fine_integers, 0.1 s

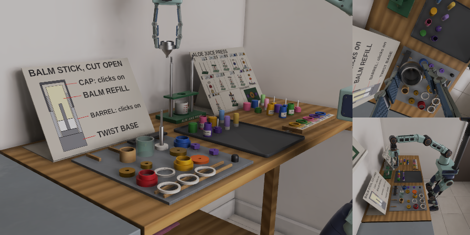R 658 207 340, 0 0 -100, -77 -64 0, 55. Base. Camera -253 1187 441, 64 -72 -26, -75 -67 1
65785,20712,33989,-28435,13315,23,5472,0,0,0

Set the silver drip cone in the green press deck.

65808,20696,34011,-28429,13310,32,4609,33,-3128,-19
